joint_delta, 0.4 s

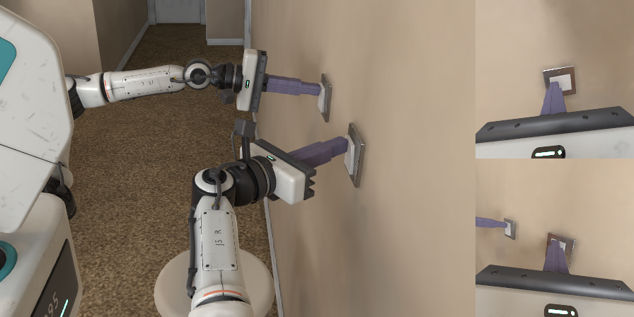R joints 98 -14 -83 79 11 -59 -98, 556 296 1187, 82 57 0, 57 -82 0, 0. L joints 40 108 -31 97 -66 16 -99, 559 570 1188, 99 0 -14, -14 0 -99, 0. Torso joints 279. Camera 365 -414 1555, 2 88 -48, 100 -2 0

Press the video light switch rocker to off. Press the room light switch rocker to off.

R497499498477500523497500 L454479549481472506519500
